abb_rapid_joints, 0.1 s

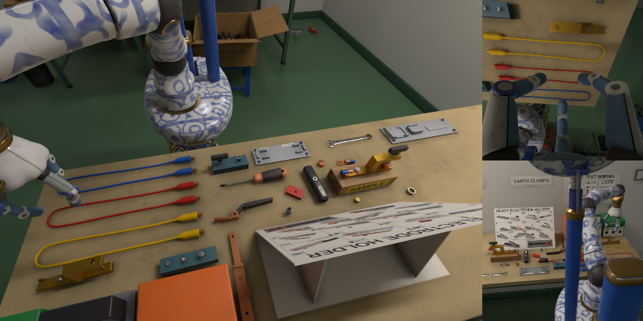R joints -13 46 -71 75 43 87 62, 522 -226 193, -1 0 -100, -43 -90 0, 56, tips 0 -37 146, 31 18 146, -31 18 146. Torso joints 449. Base. Camera 812 68 583, -61 14 -78, 22 98 1
MoveAbsJ [-12.5,46.2,-71.1,75.2,42.7,87.4,61.5], vmax, fine, tool0;
g_MoveTo 56.2;
Set_thumb [0.0,-37.4,146.2];
Set_index [30.9,17.6,146.3];
Set_middle [-30.8,17.5,146.4];
Set_torso [449.3];
Set_base [0.0,0.0,0.0];

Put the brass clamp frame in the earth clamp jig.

MoveAbsJ [-9.1,52.8,-73.2,68.5,49.2,90.4,88.4], vmax, fine, tool0;
g_MoveTo 58.0;
Set_thumb [0.0,-37.0,145.9];
Set_index [32.2,18.2,146.6];
Set_middle [-32.2,18.0,146.6];
Set_base [0.1,0.0,0.0];
